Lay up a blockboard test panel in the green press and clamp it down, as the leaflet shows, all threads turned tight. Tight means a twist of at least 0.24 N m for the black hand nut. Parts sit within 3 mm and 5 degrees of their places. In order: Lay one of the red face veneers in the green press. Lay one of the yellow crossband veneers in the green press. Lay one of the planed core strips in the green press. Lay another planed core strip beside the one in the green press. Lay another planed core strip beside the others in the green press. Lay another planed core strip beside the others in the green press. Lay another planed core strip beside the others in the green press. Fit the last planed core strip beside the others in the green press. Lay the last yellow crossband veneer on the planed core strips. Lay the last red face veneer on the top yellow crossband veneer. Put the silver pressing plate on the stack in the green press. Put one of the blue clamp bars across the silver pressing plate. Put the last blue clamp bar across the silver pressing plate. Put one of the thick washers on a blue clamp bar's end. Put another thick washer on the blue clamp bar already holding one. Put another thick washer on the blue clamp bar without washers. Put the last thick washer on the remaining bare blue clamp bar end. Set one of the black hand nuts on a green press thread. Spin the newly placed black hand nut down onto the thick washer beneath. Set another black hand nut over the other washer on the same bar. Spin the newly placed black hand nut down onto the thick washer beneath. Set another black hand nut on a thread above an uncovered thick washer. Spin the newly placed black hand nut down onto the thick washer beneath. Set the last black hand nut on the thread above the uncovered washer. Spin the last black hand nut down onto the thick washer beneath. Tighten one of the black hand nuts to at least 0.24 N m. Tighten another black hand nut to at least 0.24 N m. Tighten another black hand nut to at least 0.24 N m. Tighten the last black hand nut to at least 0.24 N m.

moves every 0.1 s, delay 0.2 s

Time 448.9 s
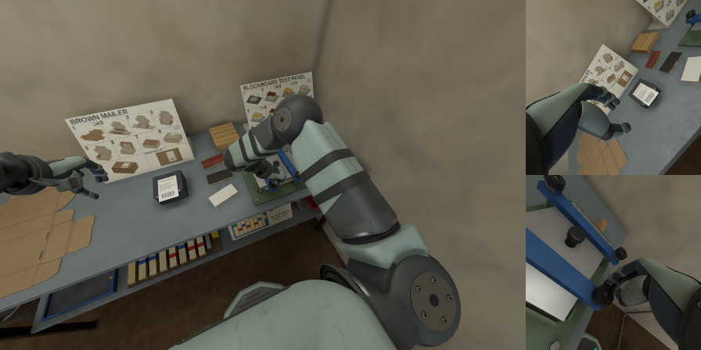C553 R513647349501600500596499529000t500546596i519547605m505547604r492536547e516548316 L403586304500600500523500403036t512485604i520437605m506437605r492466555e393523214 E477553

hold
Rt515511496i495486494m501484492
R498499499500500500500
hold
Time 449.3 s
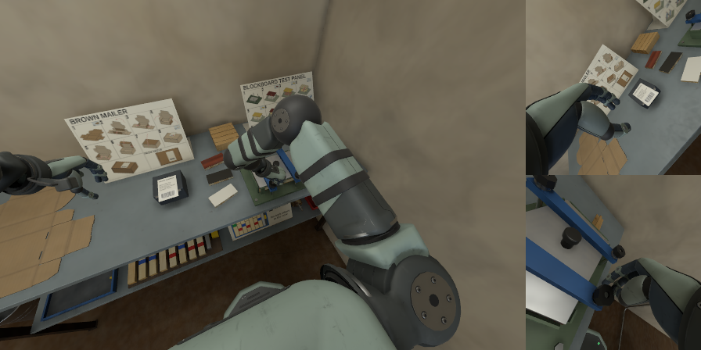C553 R513646349501600501598499522000t499547596i522545605m502547605r492536547e515548315 L403585304500600500523500403036t512485604i520437605m506437605r492466555e393523213 E477553

Ri501486493m498484491
Rt513511495i501487494
hold
Rm498484491
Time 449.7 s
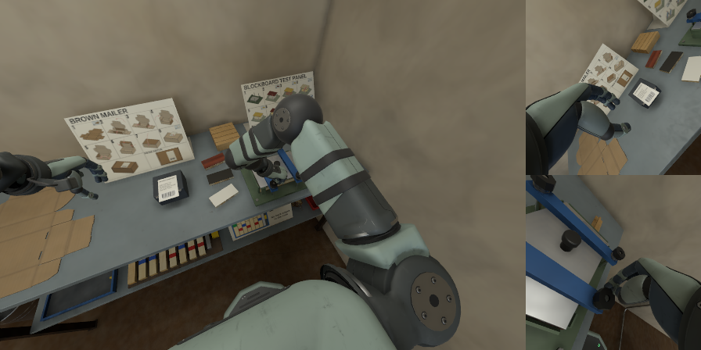C553 R515646350501600502598498521000t502548596i516543604m506546605r492536547e516548315 L403585303500600500523500403036t512485604i520437605m506437605r492466555e394523212 E477553

hold
Rt513511494
R500499499500500500500t513510493m498484492
hold
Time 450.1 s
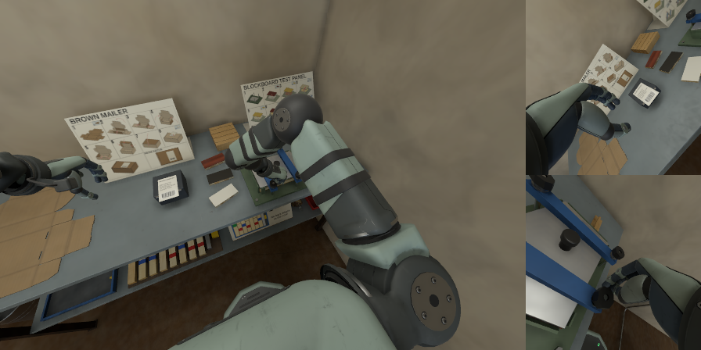C553 R514646350501600502598498521000t502549596i520542604m506546606r492536547e516548315 L403585303500600500523500403036t512485604i520437605m506437605r492466555e394523212 E477553

Rt512510493
hold
R501499498500500500500t513511493m499486493
hold
Rt513510492
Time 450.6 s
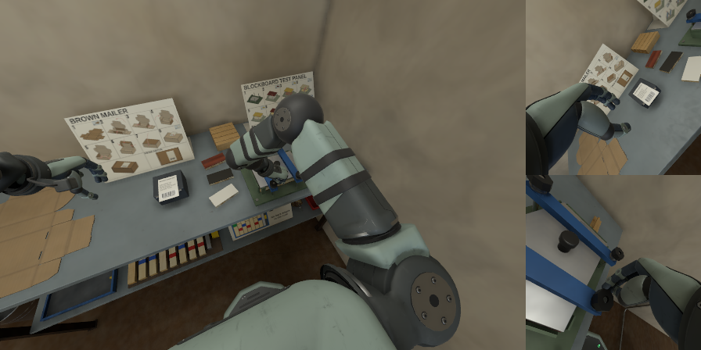C553 R515646350502600502598498521000t501547596i519538603m505544606r492536547e517548315 L403585303500600500523500403036t512485604i520437605m506437605r492466555e395523212 E477553

Rm499487494
hold
R494500497499499501500t511508494i499496498m500491497
R486500495498497502500t508494500i501507502m502502500r500499503
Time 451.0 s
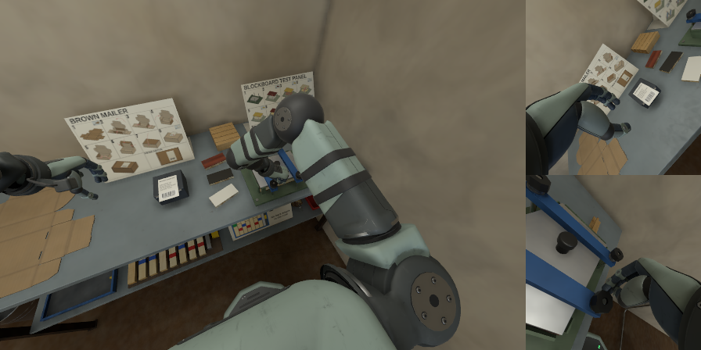C553 R516646350502600503598497520000t502546595i518536602m505543606r492536547e517548315 L403585303500600500523500403036t512485604i520437605m506437605r492466555e395523212 E477553

R482500494497496503500t507473505i502522503m502517501r500499504
R487501496498496503500t505465506i500524501m500523502r500497506
R492502497498496501500t501465507i499520500m500517501r500499506
R496502499498497501500t503472505i499512499m499511498
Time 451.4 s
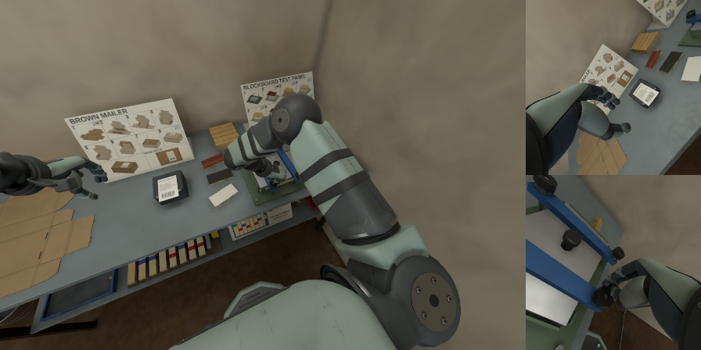C553 R513646350501600502597499523000t509542594i521548605m507552609r492535549e515547315 L403585303500600500523500403036t512485604i520437605m506437605r492466555e394523213 E477553

R497504499499498501500t504475505i499504499m499503497
Rt503489503i500501500m499500497
Rt501502502i500499501m500498499
Rt499507501m500499499
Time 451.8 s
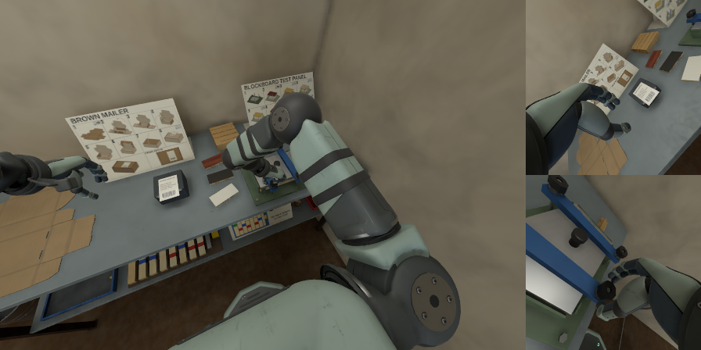C553 R511646350499600500596500527049t512507602i520567605m506569608r492534555e516547315 L403586304500600500523500403036t512485604i520437605m506437605r492466555e395523213 E477553

Ri500499500m500499499
Rt499504500
hold
R502500500t500502501
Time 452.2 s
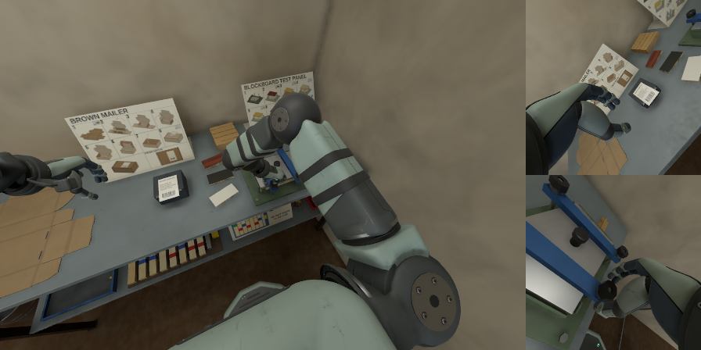C553 R511646349499600500596500527045t513509603i520567606m506567606r492534555e516547315 L403585303500600500523500403036t512485604i520437605m506437605r492466555e395523213 E477553

hold
hold
hold
R501488499
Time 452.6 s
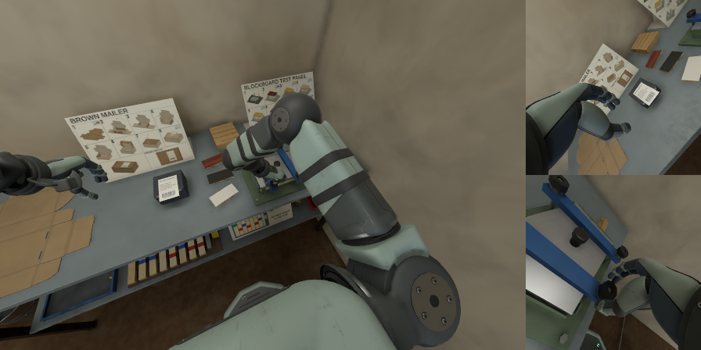C553 R511646349500600500596500527043t512512604i520566605m506567606r492534555e516547315 L403586303500600500523500403036t512485604i520437605m506437605r492466555e395523213 E477553

R501478499
R502484499
hold
hold
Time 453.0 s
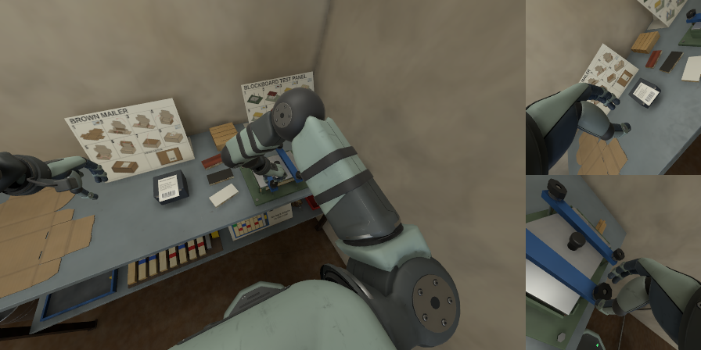C553 R511641349499600501596500527042t513512604i520566605m506567606r492534555e517543313 L403585303500600500523500403036t512485604i520437605m506437605r492466555e395523213 E477553

hold
hold
hold
hold
